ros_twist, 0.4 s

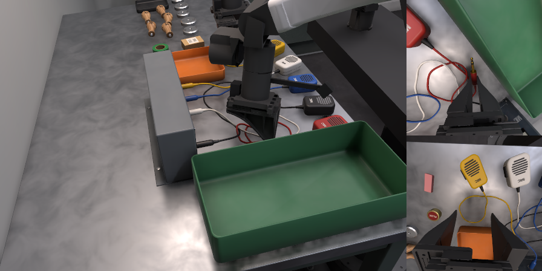R 400 -300 82, -2 -3 -100, -1 100 -3, 75. L 443 98 34, 13 22 -97, 45 85 26, 11. Camera 622 608 526, -6 -75 -66, -99 14 -7

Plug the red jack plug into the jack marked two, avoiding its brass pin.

right_twist: {linear: {x: 0.000, y: 0.000, z: 0.000}, angular: {x: 0.00, y: 0.00, z: 0.00}}
right_gripper: {position: 0.075}
left_twist: {linear: {x: 0.023, y: -0.024, z: 0.003}, angular: {x: -0.11, y: 0.40, z: -1.67}}
left_gripper: {position: 0.001}
